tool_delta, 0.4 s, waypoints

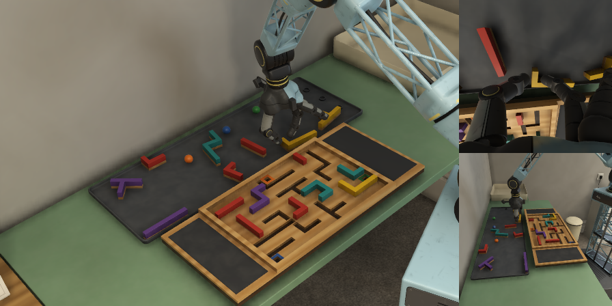R 71 1180 1596, 7 100 4, 82 -8 57, 21, tips 0 -23 176, 30 125 157, 0 21 178, -30 124 157. Base. Camera 1231, -4 61 79, 100 7 0

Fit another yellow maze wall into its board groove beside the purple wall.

R500499514500500501489t500505500i500500500m500495500r500499501 B500500500
